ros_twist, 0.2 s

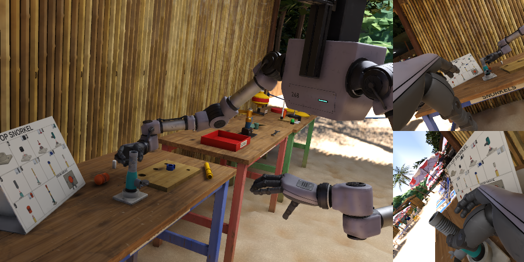R 554 -401 145, 27 95 -16, 96 -27 1, 46, tips 15 16 124, 23 78 125, 5 77 125, -11 40 66, -27 38 59. L 389 182 202, 17 -64 -75, -52 59 -62, 96, tips 15 12 123, 26 -105 124, 5 -106 125, -16 -106 122, -40 -102 103. Base. Camera 1113 832 587, -55 -80 -22, -83 54 11

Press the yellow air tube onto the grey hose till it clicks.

right_twist: {linear: {x: -0.011, y: -0.033, z: 0.001}, angular: {x: 0.08, y: 0.20, z: -0.02}}
right_gripper: {position: 0.041}
right_thumb: {thumb_x: 0.000, thumb_y: 0.014, thumb_z: 0.000}
right_index: {index_x: -0.002, index_y: -0.011, index_z: -0.001}
right_middle: {middle_x: 0.000, middle_y: -0.016, middle_z: -0.004}
right_ring: {ring_x: 0.000, ring_y: 0.000, ring_z: 0.000}
right_little: {little_x: 0.000, little_y: 0.000, little_z: 0.000}
left_twist: {linear: {x: 0.000, y: 0.000, z: 0.000}, angular: {x: 0.00, y: 0.00, z: 0.00}}
left_gripper: {position: 0.096}
left_thumb: {thumb_x: 0.000, thumb_y: 0.000, thumb_z: 0.000}
left_index: {index_x: 0.000, index_y: 0.000, index_z: 0.000}
left_middle: {middle_x: 0.000, middle_y: 0.000, middle_z: 0.000}
left_ring: {ring_x: 0.000, ring_y: 0.000, ring_z: 0.000}
left_little: {little_x: 0.000, little_y: 0.000, little_z: 0.000}
cmd_vel: {linear: {x: 0.000, y: 0.000}, angular: {z: 0.00}}
